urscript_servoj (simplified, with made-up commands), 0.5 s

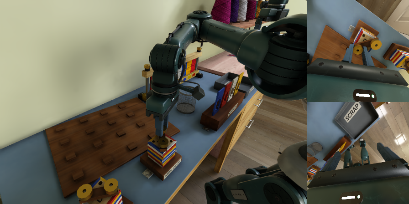R joints 113 35 -86 104 -67 102 -108, 400 -116 302, 0 0 -100, 0 -100 0, 110. L joints 97 4 93 137 -92 -82 84, 137 473 122, 0 0 -100, -71 70 0, 27. Torso joints 410. Base. Camera -196 607 439, 81 -25 -53, -29 -96 2
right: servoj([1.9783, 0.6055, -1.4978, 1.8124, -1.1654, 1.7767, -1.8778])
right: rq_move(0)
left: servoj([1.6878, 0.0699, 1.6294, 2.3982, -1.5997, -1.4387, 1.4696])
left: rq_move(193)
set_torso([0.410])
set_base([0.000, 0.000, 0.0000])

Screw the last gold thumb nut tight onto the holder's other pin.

right: servoj([1.9777, 0.6057, -1.4981, 1.8116, -1.1658, 1.7767, -1.8789])
left: servoj([1.7014, 0.0699, 1.6349, 2.3960, -1.6054, -1.4256, 0.3766])
left: rq_move(217)
set_base([0.000, 0.000, -0.0002])
